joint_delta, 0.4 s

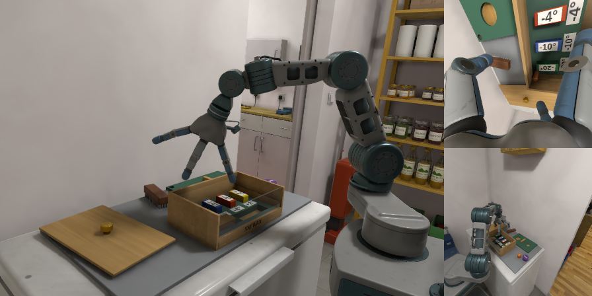R joints 61 -94 21 87 11 50 -92, 593 87 176, 39 10 -92, -40 91 -7, 131, tips 0 -75 157, 124 0 138, 0 74 157, -123 0 138. Torso joints 573. Base. Camera 76 836 465, 48 -84 -25, -86 -50 6

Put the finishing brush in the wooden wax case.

R407659586371450582309501t500500500i500500500m500500500r500500500 B500500500
